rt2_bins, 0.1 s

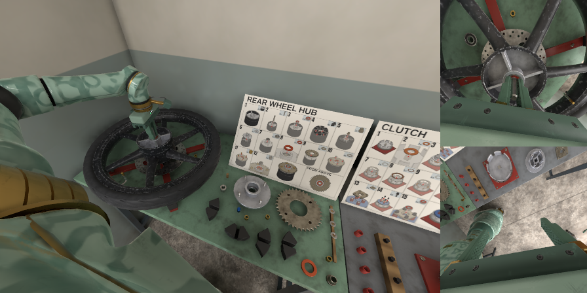R 312 -478 380, 1 1 -100, 0 -100 -1, 110. L 387 542 146, 0 0 -100, -91 -42 0, 13. Base. Head 35 45. Camera 133 45 570, 58 41 -71, 57 -82 0

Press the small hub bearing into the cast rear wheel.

0 128 128 128 128 128 128 0 128 128 134 128 128 128 226 128 128 128 128 128
